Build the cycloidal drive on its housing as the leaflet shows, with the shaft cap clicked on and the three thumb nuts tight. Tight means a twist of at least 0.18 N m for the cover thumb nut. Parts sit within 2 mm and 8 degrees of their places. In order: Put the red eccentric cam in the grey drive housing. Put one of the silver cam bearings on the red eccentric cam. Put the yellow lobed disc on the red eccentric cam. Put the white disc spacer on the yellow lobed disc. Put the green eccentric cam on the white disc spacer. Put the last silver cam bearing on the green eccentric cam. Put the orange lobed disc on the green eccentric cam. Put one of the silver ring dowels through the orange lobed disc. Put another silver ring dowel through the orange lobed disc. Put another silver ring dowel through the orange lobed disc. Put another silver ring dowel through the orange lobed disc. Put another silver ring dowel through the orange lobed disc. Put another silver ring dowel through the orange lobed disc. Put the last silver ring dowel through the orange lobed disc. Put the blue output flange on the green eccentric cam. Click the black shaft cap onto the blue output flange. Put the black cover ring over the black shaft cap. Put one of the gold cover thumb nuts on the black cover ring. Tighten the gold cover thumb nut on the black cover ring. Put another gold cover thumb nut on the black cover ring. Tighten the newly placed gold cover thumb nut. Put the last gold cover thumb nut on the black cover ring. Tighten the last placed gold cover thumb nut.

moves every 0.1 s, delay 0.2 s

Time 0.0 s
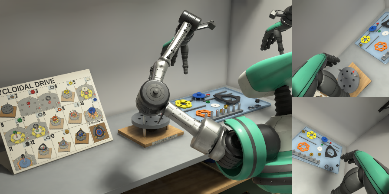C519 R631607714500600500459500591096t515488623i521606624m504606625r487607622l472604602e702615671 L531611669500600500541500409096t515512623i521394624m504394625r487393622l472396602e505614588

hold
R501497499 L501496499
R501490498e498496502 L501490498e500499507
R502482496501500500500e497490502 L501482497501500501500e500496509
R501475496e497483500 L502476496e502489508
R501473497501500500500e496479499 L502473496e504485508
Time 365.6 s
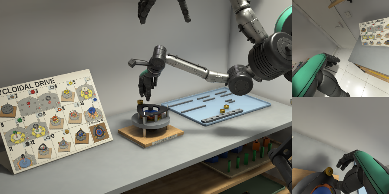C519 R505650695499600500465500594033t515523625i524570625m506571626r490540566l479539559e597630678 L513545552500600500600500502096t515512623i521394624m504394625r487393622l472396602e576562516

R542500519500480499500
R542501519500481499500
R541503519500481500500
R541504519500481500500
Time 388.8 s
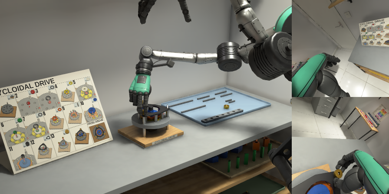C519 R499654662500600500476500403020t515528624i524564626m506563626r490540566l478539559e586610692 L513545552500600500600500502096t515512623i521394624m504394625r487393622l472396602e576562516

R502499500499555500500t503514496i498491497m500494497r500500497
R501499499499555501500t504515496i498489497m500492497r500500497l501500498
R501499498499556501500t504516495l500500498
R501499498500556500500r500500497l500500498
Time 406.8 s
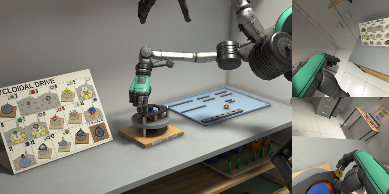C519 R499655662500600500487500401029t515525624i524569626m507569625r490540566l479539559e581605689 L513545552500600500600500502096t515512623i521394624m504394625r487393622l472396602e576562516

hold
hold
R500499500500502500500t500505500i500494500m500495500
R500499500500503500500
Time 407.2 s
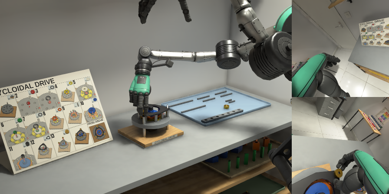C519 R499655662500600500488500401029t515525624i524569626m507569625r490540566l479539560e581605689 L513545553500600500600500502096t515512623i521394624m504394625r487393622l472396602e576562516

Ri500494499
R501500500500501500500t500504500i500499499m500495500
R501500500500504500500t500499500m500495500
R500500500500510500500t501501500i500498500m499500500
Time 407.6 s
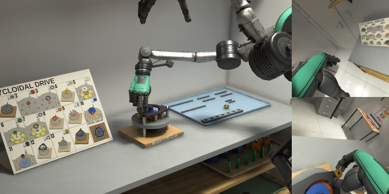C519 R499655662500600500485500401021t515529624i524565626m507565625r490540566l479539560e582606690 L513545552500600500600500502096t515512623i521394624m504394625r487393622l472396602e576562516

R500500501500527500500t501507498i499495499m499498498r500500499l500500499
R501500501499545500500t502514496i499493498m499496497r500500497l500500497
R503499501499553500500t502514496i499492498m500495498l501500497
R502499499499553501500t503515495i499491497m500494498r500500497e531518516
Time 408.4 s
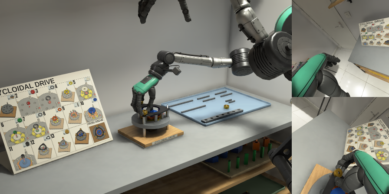C519 R500655662500600500406500466017t513532623i524564625m506563625r490540562l479539555e600618700 L513545553500600500600500502096t515512623i521394624m504394625r487393622l472396602e576562516

R501499498500556500500
R500499498500556500500t504514496r500501497l500500498
R500499498500557500500
R499499499501557499500
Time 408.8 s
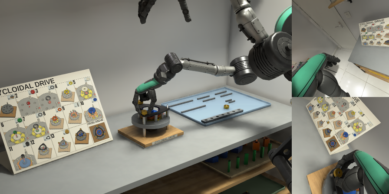C519 R500655662500600499411501545017t514531624i524564625m506562624r491540559l479540553e596624688 L513545553500600500600500502096t515512623i521394624m504394625r487393622l472396602e576562516

R499499499501556499500r499501499l500501499e468485451
R499499498500555499500e467475456
R500499499501538499500
R500499499501516499500t505516495r500501499l500501499
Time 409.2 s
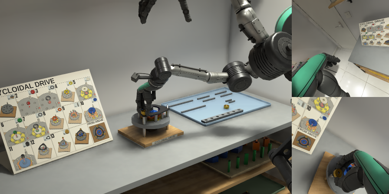C519 R500655662500600499472501596017t514530624i524563625m506561624r490541557l479540552e583620668 L513544552500600500600500502096t515512623i521394624m504394625r487393622l472396602e576562516

hold
Rt505514496m500496499r500501499
Rt504513497i498492498m500497499
R499499500500498500500t501505499i499497499m500499499
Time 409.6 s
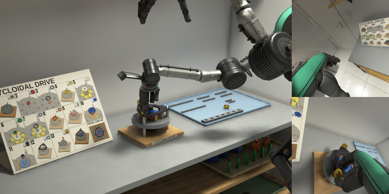C519 R500655662500600500496500600017t514531624i524563625m506561624r490542556l478542551e581617665 L513545552500600500600500502096t515512623i521394624m504394625r487393622l472396602e576562516

R499500500500494500500t499500500i500500499m500500499
R500500500500477500500t500499500i500501500m500501500
R500499501500457500500t500498500i500501500m500502500
R500499501501445500500t500498500i500502500m500502500e529515549
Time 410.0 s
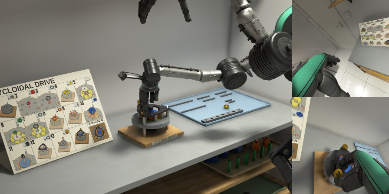C519 R500655661500600500488500599019t513529624i524565625m506562624r490543556l478542551e583619668 L513545552500600500600500502096t515512623i521394624m504394625r487393622l472396602e576562516

R501500500501443501500t500497500i500503500m500503500
R501500500500443500500t500497499
R501499500500443500500t500498500m500502500r500499501l500499501
R500499500500443500500t501499500m500502500r500500503
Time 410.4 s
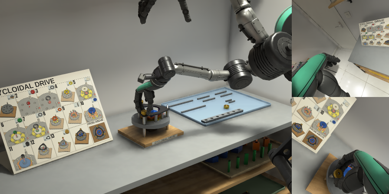C519 R500655662500600501422500562025t514527624i524567625m506565624r490543556l478542551e595623688 L513545553500600500600500502096t515512623i521394624m504394625r487393622l472396602e576562516

R500500501499444500500r500499504l501498505
R500499501499445500500r500499503
R499499502499445500500m501501501r500498506l500499503
R498499501499446500500r500499505l500500502
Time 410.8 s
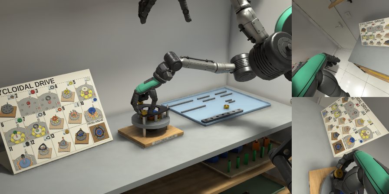C519 R500655662501600501401501484028t514525624i524568625m506568624r490542559l479540554e600618700 L513545552500600500600500502096t515512623i521394624m504394625r487393622l472396602e576562516

R498500501499446500500l500500502
R499500500499446500500r500500502
R499500500499446500500r500500502l500500502
R499499499499458500500
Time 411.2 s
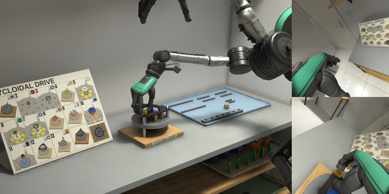C519 R499655662500600501443501418029t514525624i524568625m507568625r490540564l478539557e590611697 L513545553500600500600500502096t515512623i521394624m504394625r487393622l472396602e576562516

R500498498499479500500l500500502
hold
Rl501500501
hold
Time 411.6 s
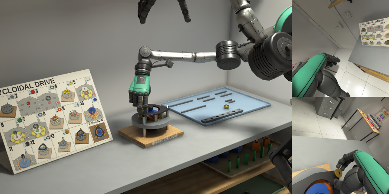C519 R499655662500600499488499401029t514525624i524568625m507568625r490540566l478539559e581605689 L513545552500600500600500502096t515512623i521394624m504394625r487393622l472396602e576562516

hold
R500500500501501500500t501502500i500497500m500497500
R500500500500503500500t501504500i500495500m500495500
R500499500500502500500i500495500m500495500
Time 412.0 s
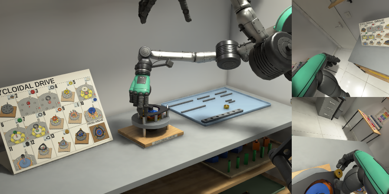C519 R499655662500600500487500401028t514525624i524568625m507568625r490540566l479539559e581605689 L513545553500600500600500502096t515512623i521394624m504394625r487393622l472396602e576562516

R500499500500501500500t500504500i500495500m500494500
R500500500500503500500t500504500i499500500m500494500
R500500501500510500500t500502499i499498499m500498499
R501500501500528500500t501509497i499495498m499496497r500500498l500500498
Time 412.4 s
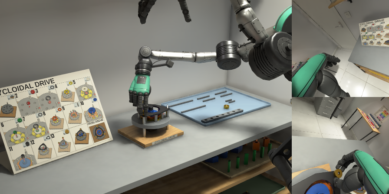C519 R499655662500600500484500401021t515528624i524564626m507563626r490540566l479539559e582606690 L513545552500600500600500502096t515512623i521394624m504394625r487393622l472396602e576562516

R501500501500545500500t502515496i499491498m499494496r500500497
R502499501499553500500t502516496i499491498m499493497l501500497
R503499499499554501500r500500497e531518517
R502499499499553501500i498490497r500500497l501500498e523519505
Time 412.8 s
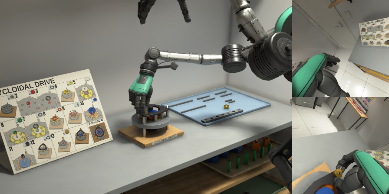C519 R499655662501600501441501419018t514530624i524564625m506562625r490540564l479540558e594613699 L513545552500600500600500502096t515512623i521394624m504394625r487393622l472396602e576562516

R501499498499553501500t504514496i498489497m500492497l500500498
R501499498500555500500r500500497l500500498
R501499498500556500500
R501500499500556500500m500493497r500500497l500501498
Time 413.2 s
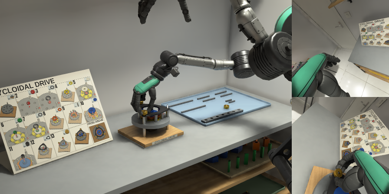C519 R500655662500600500401500485017t514531624i524564626m506562625r490540561l479540555e600621698 L513545553500600500600500502096t515512623i521394624m504394625r487393622l472396602e576562517

R501499498500556500500
R500499498500557500500
R499500498500557499500r500501498l500501498
R499500498500557499500e468485451
